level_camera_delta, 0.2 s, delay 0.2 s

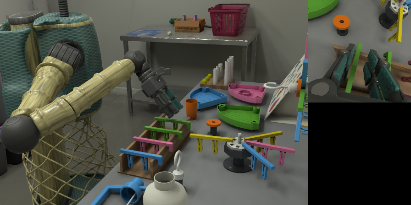R 50 497 1206, 59 76 -26, -40 0 -92, 30. Camera 615, -2 36 93, 100 5 0

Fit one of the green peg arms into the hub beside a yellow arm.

R502512501500500500500
